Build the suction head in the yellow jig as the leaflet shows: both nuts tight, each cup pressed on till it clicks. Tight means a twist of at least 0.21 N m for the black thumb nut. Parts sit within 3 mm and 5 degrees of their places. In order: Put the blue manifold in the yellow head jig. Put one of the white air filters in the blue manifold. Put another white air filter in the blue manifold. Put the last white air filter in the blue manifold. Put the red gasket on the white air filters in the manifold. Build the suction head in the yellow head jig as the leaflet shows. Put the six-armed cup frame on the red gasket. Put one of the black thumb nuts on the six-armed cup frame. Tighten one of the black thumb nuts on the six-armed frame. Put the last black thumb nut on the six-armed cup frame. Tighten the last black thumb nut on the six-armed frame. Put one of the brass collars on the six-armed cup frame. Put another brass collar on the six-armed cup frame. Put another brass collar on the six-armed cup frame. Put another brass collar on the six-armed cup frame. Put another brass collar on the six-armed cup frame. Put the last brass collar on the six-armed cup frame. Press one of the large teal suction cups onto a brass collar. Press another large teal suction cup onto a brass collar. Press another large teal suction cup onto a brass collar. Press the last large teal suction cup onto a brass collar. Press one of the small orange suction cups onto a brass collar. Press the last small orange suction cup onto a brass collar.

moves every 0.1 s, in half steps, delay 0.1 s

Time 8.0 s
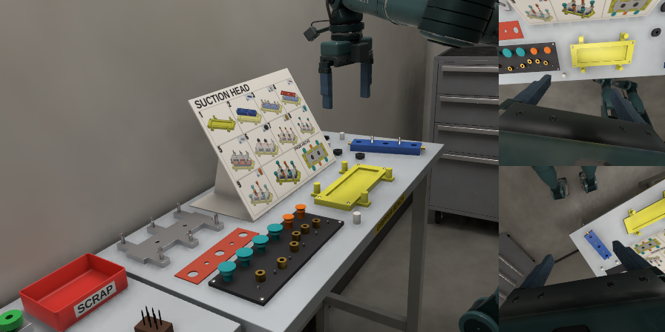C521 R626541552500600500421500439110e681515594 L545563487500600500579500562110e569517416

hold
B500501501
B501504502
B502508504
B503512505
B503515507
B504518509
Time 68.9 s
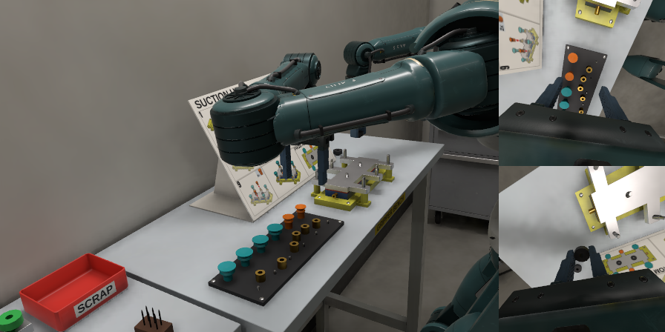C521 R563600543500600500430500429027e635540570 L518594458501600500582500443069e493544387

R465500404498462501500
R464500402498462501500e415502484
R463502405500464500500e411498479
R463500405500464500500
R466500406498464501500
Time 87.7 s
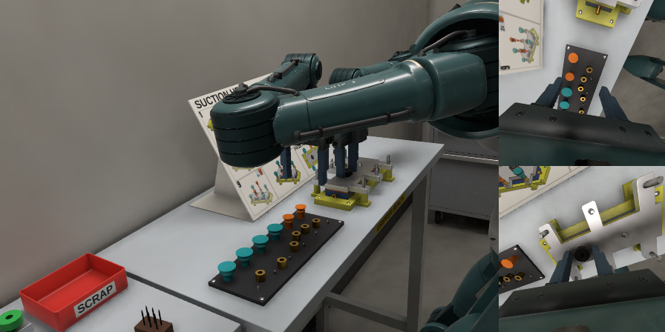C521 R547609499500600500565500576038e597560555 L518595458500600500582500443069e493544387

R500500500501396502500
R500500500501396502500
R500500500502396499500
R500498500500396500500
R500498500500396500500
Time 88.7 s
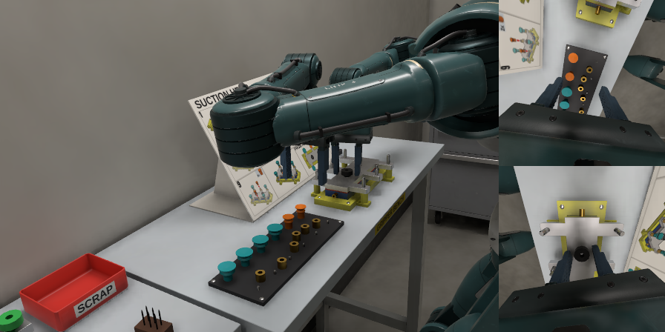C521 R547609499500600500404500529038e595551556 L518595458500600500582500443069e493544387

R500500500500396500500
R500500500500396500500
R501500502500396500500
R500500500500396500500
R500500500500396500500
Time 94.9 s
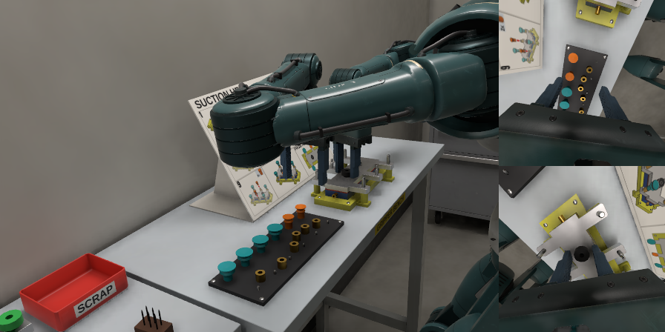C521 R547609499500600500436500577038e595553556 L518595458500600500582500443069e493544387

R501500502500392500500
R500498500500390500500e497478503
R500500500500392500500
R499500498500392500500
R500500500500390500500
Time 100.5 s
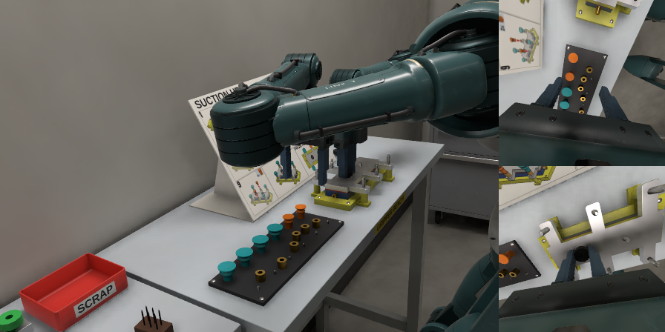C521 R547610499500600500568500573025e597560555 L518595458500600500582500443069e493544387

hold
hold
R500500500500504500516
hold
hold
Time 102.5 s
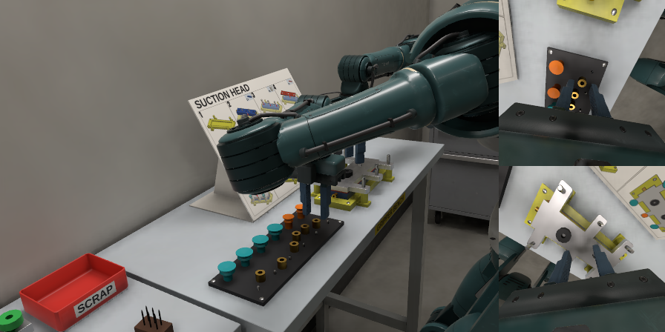C521 R555603510500600500470500595041e608550563 L523614456500600500582500443030e495554386

R560500589500464500500
R558502589500464500500
R552500590499464498500
R543500589501462497500
R530500587502462499500
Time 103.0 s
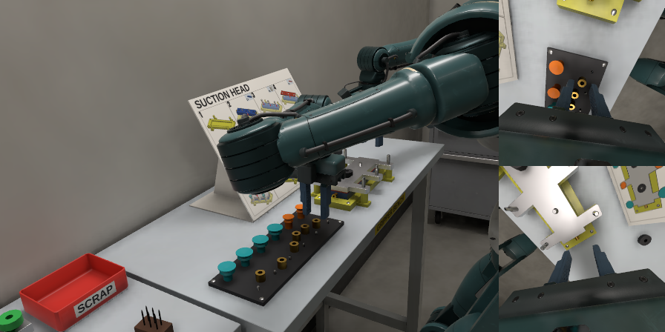C521 R570603533499600499442500582041e638545569 L523614456500600500582500443030e495554386

R509500582500464500500
R486502578500464500500
R457514569502464499500 L500500500
R433526561502466499500
R426542555500470500500e429514503
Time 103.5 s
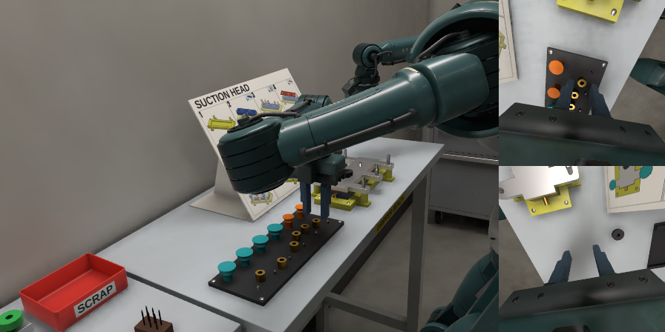C521 R571604557500600499416500554041e644544569 L523614456500600500582500443030e495554386

R431552549500472500500
R448542538503478501500
R466528523503486501500
R484516510
R494506502
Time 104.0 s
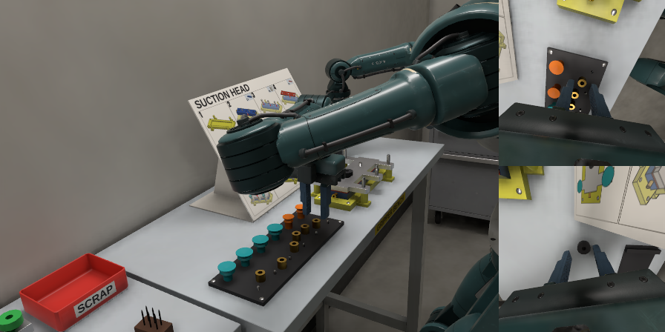C521 R555614569501600499406501533041e629548569 L523614456500600500582500443030e495554386

hold
hold
R500510500
R502522499
R502528499
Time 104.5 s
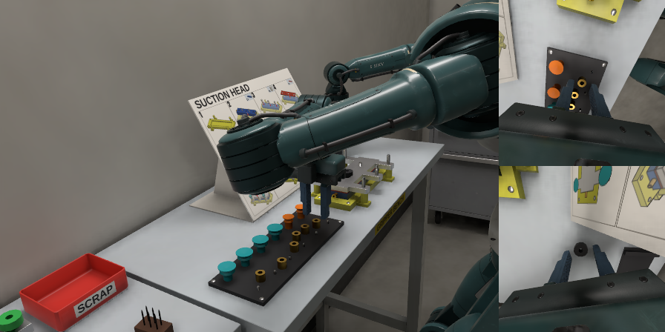C521 R554616569500600500406500533041e628549568 L523614456500600500582500443030e495554386

R500524500
R500514500
hold
R500500500
R500500500500500500480
hold
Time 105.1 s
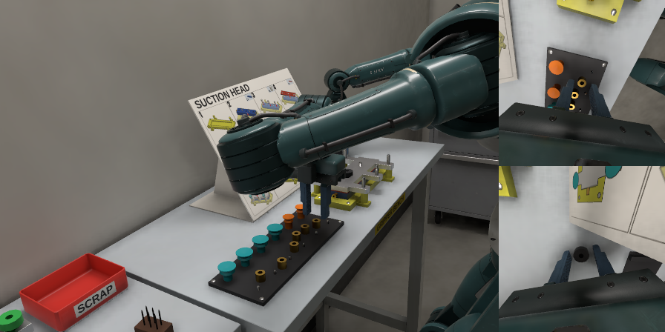C521 R555621569500600500406500533041e628551568 L523614456500600500582500443030e495554386

hold
hold
hold
hold
R501484497500498500493
R507464495500496500504
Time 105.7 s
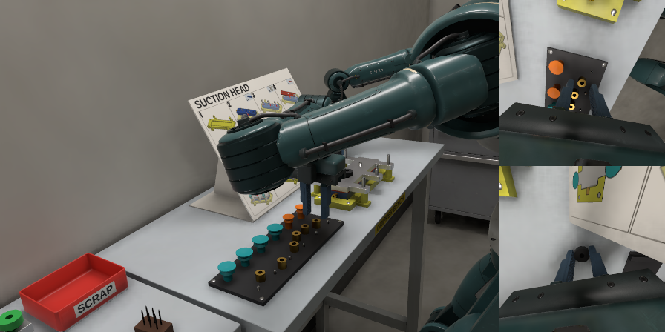C521 R555621569500600500406500533027e628551568 L523614456500600500582500443030e495554386

R520440486500490500500
R537424474500484500500
R545416466500478500500
R551418460499474498500
R560430455499470498500
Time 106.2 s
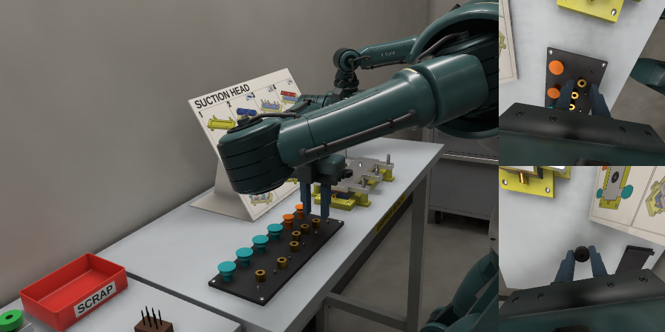C521 R562604564499600501402499521027e636544570 L523614456500600500582500443030e495554386

R565446451499468498500
R559470445497466499500
R546490440497464499500
R524500436499464498500
R499502432499464498500e474496505
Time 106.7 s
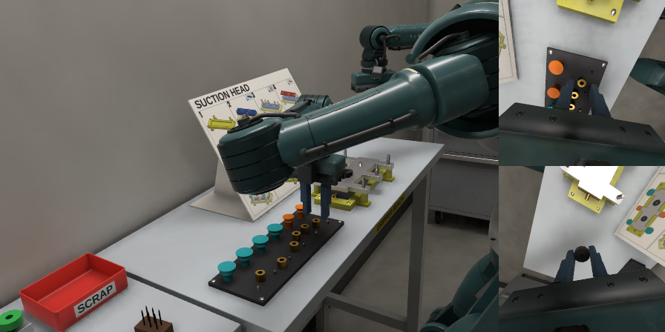C521 R577592550500600500400500490027e649540569 L523614456500600500582500443030e495554386

R474504429499464498500
R456508427500464500500
R450522427498464501500
R447534426498464501500
R448544427500466500500
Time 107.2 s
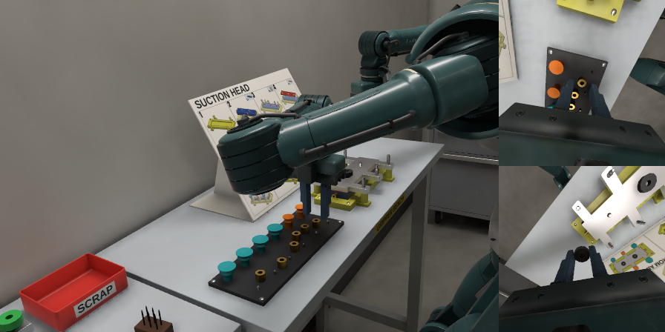C521 R570594530501600500410501457027e633542570 L523614456500600500582500443030e495554386

R453546434500468500500
R466538455499478503500
R482528475499488503500
R492514490
R499504496500498500500
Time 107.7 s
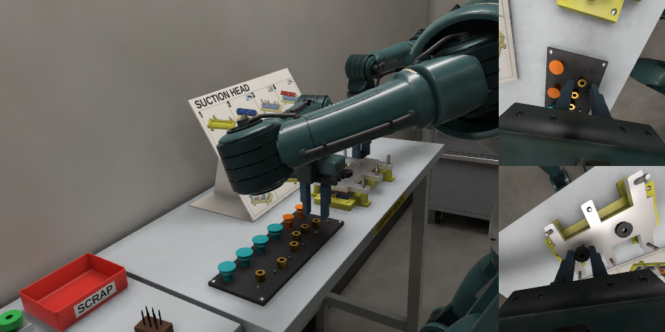C521 R560605516501600500423500437027e615548566 L523614456500600500582500443030e495554386

hold
hold
R501502502500500500490
R500504500
R500508500500502500500
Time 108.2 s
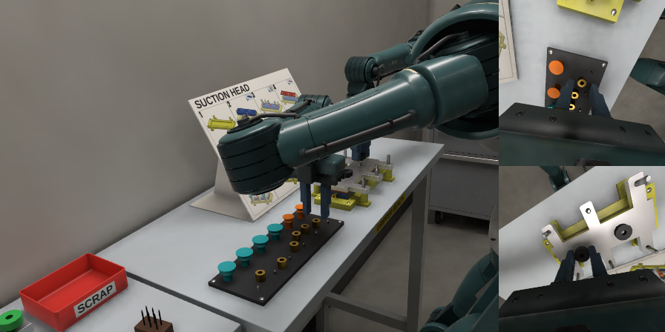C521 R559606515500600500424500435027e614549566 L523614456500600500582500443030e495554386

R498510501
R498510501
R500508500
R500508500
hold
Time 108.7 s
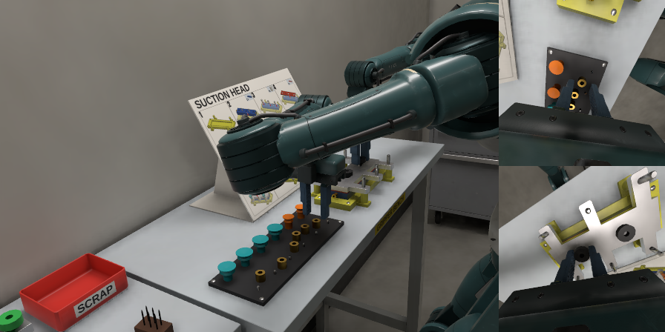C521 R559608515500600500423500436027e614550565 L523614456500600500582500443030e495554386

hold
R500502500500534500500
R500502500500568500500
R500502500500590500500e502506499
R500502500500604500500
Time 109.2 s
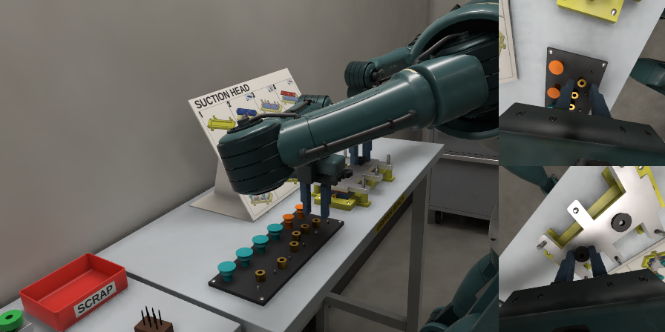C521 R559609515500600500406500465027e614551565 L523614456500600500582500443030e495554386

R500502500500608500500
R500502500500610500500
R500502500500610500500
R500502500500608500500
R500502500499608498500
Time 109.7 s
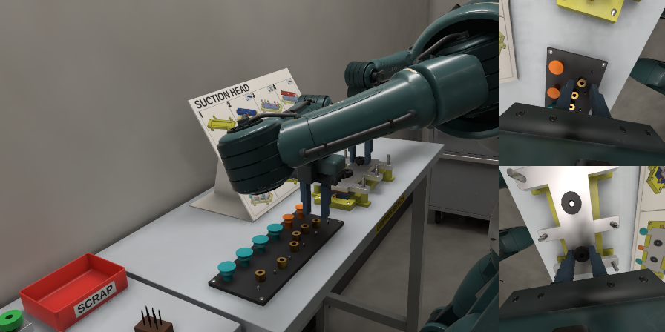C521 R559609515500600500422500563027e615554565 L523614456500600500582500443030e495554386

R500502500499610498500e501510497
R500502500500610500500
R500502500500608500500
R500502500500608500500
R500502500500610500500
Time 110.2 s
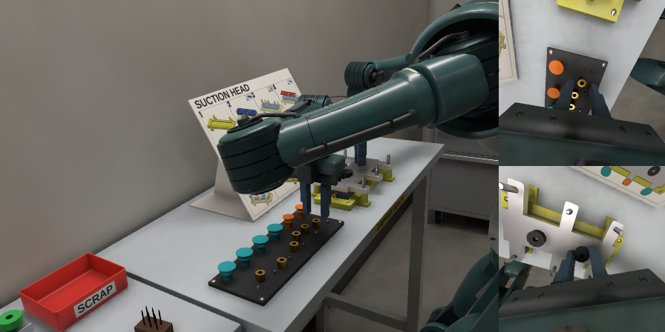C521 R559609515500600500515500599027e616558564 L523614456500600500582500443030e495554386

R500500500499610498500
R500500500499608498500
R500500500500608500500
R500500500500608500500e501512496
R500500500500610500500
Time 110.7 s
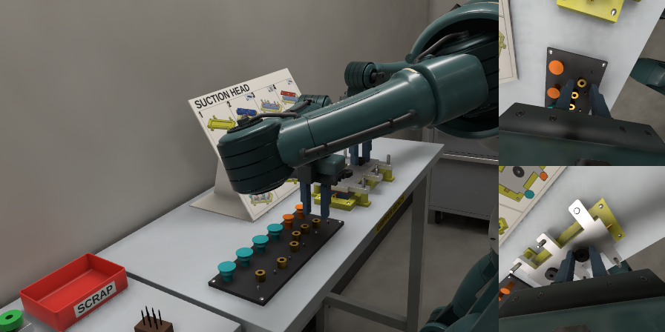C521 R559609515500600500593500537027e616563562 L523614456500600500582500443030e495554386

R500500500499608498500
R500500500499596498500
R500500500500578500514
R500500500500546500511
R500500500499510498500
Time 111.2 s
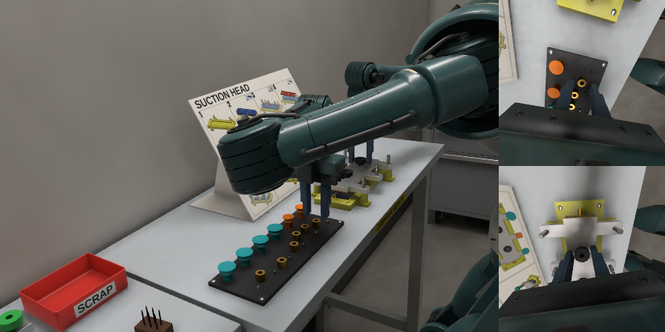C521 R559609515500600500588500453036e617567561 L523614456500600500582500443030e495554386

R500500500499460498500
R500500500500416500500
R500500500501396502500
R502500499500394500500
R500500500500394500500
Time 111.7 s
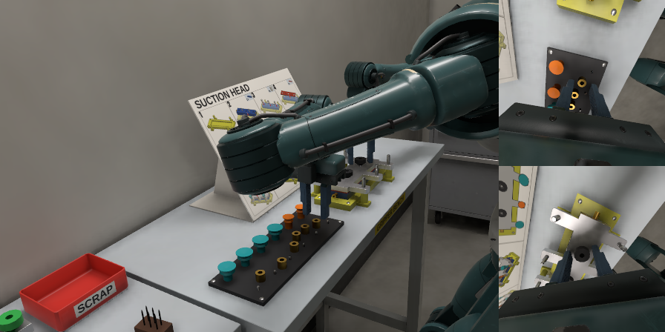C521 R559609515500600500599500512038e617565562 L523614456500600500582500443030e495554386

R500500500500394500500e496476508
R500500500500394500500
R500500500498394501500
R500500500498392501500
R500500500501394502500
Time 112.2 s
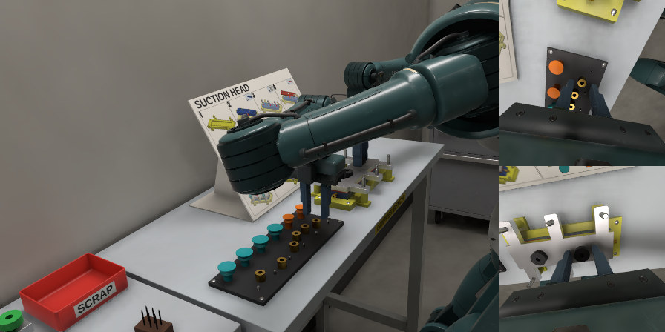C521 R559609515501600499542500591038e616560563 L523614456500600500582500443030e495554386

R500500500501394502500
R500500500500394500500
R500500500500394500500
R500500500498394501500
R500500500498394501500
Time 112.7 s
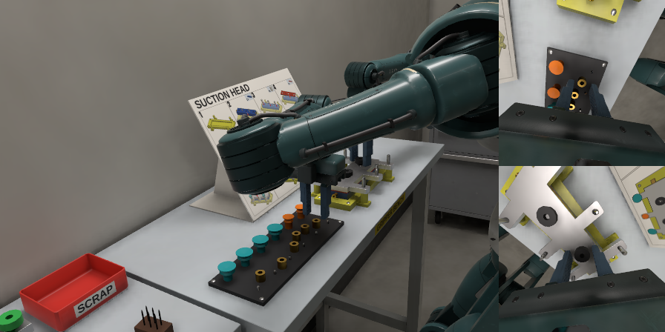C521 R559609515501600500454500589038e615556564 L523614456500600500582500443030e495554386

R500500500500394500500
R500500500500394500500
R500500500500392500500e498480505
R500500500500392500500
R500500500500394500500
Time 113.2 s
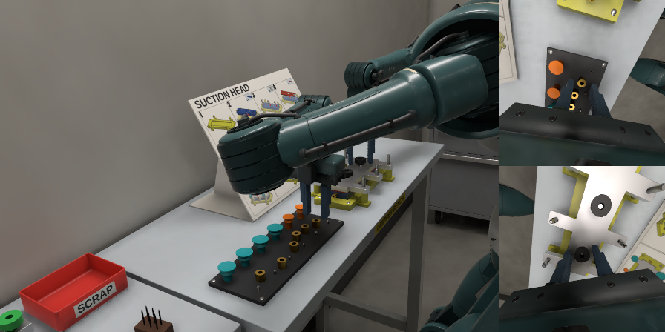C521 R559609515501600500400501497038e614552565 L523614456500600500582500443030e495554386

R500500500498394501500
R500500500498394501500
R500500500500394500500
R500500500500394500500
R500500500500394500500
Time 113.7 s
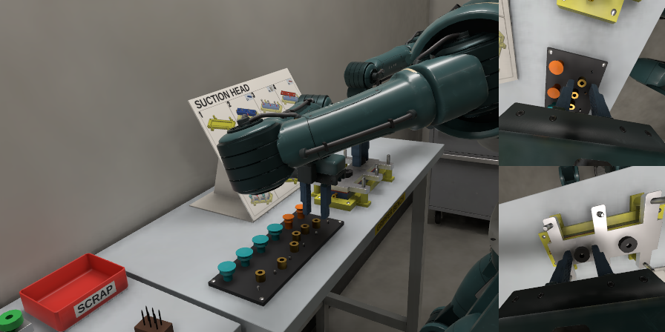C521 R559609515501600500451500413038e614549566 L523614456500600500582500443030e495554386

R500500500500394500500
R500500500500392500500
R500500500500402500462e496484501
R500498500500442500500
hold
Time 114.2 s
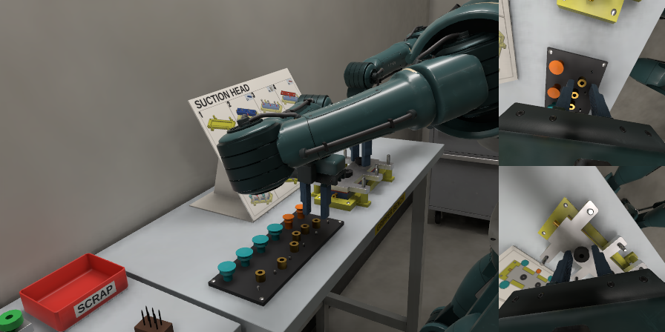C521 R559609515501600500541500409032e613546566 L523614456500600500582500443030e495554386

hold
hold
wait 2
R500500500500546500500
R500500500500590500500
R500500500500604500500
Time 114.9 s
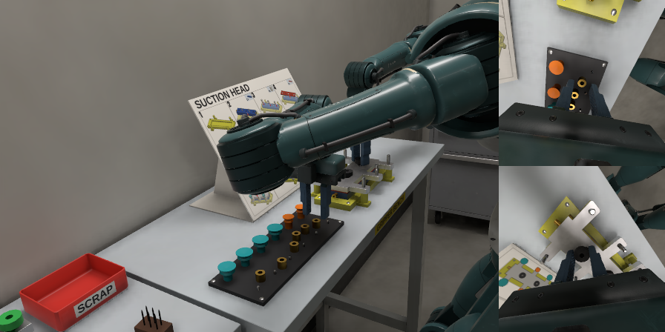C521 R559609515501600500531500405027e613546566 L523614456500600500582500443030e495554386

R500500500500606500500
R500500500500606500500
R500500500500604500500
R500500500500606500500
R500500500500606500500e502506499
